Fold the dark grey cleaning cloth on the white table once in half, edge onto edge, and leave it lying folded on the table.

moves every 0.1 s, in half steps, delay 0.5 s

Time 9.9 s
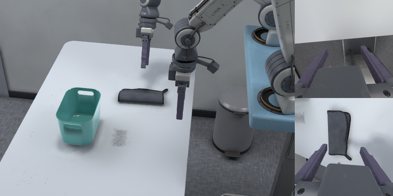C538 R498739608495592462513539591080e549624617 L525711507500600500514500599080e578597507

hold
hold
hold
hold
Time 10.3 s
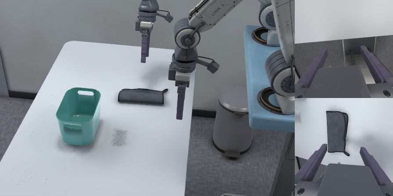C538 R498734608495595470513531594080e551621614 L525711507500600500514500599080e578597507

hold
hold
hold
hold
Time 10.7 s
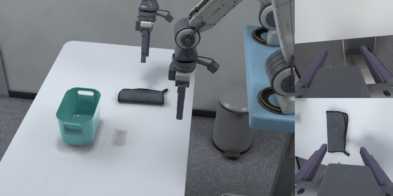C538 R498734608496595470513530594080e551621614 L525711507500600500514500599080e578597507

hold
hold
hold
hold
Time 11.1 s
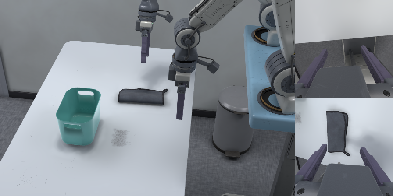C538 R498734608496595470513531594080e551621614 L525711507500600500514500599080e578597507

done
